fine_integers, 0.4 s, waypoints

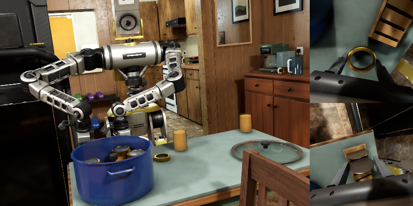R 279 -314 78, -34 -8 -94, -94 2 34, 64. L 304 -142 40, 0 0 -100, -99 -14 0, 71. Base. Camera 1526 -345 492, -94 28 -18, 30 95 -9
27869,-31396,7789,19928,-20052,-2651,6384,30421,-14243,3987,23703,-20548,-19,7082,0,0,0

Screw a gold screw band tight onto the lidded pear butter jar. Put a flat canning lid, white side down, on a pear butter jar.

28193,-26080,12001,16471,-22850,-4545,5973,30424,-6884,9241,24984,-19097,-62,5430,-28,0,-2
